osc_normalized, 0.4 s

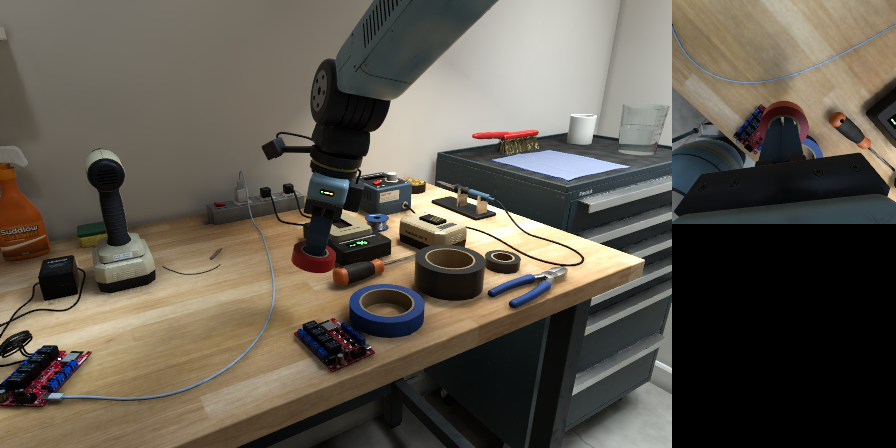R 532 562 107, -4 23 -97, 98 19 0, 4. Camera -40 363 381, 90 26 -36, 27 -96 -2

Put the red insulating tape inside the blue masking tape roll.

[0.126, -0.493, -0.186, -0.283, -0.057, 0.006, 0.83]
